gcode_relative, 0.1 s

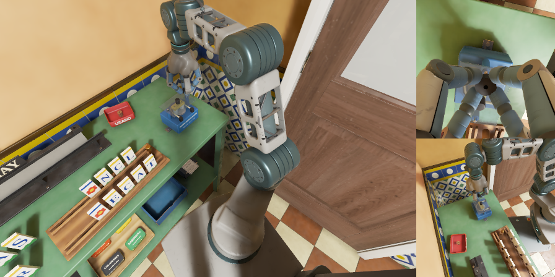R 556 -113 134, 0 0 -100, -97 25 0, 20, tips 0 -19 156, 19 0 157, 0 20 157, -19 0 157. Base. Camera 2 125 636, 50 -31 -81, -52 -85 0

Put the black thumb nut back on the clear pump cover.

G91 G1 X0.9 Y-0.6 Z-1.2 A0.0 B0.0 C0.0 S4.6
M100 (thumb) 0.0 -1.3 0.5
M100 (middle) 0.0 -0.3 -1.7
